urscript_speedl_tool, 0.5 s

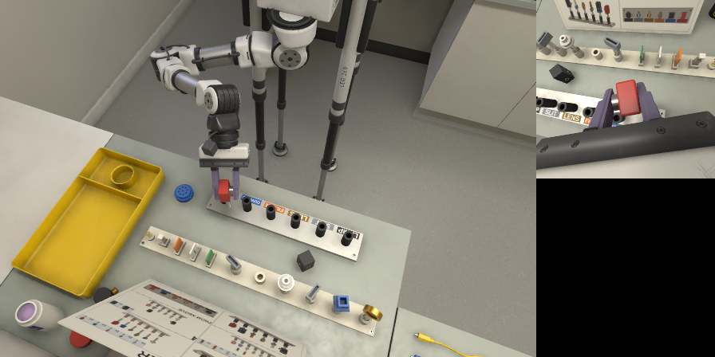R -111 753 398, 0 75 -67, -100 1 1, 34. Base. Camera 903, -1 86 50, 100 1 0

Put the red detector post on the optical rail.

speedl(in_tool([-0.047, 0.039, -0.054, -0.39, -0.01, 0.44]), a=5)
rq_move(255)
set_base([0.000, 0.000, 0.000])
